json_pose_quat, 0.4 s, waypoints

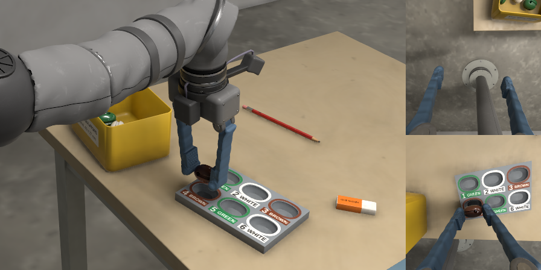R 726 -129 858, 10 4 -99, 35 -94 0, 38. L 457 181 969, 0 0 -100, 0 -100 0, 124. Camera 304 -854 1456, 42 73 -54, 89 -46 7
{"right": {"position": [0.726, -0.129, 0.858], "rotation": [0.009, -0.982, -0.179, -0.052], "gripper": 0.038}, "left": {"position": [0.457, 0.181, 0.969], "rotation": [0.000, 1.000, 0.000, 0.000], "gripper": 0.124}}

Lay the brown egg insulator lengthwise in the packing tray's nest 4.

{"right": {"position": [0.727, -0.128, 0.834], "rotation": [0.009, -0.983, -0.177, -0.049], "gripper": 0.034}}
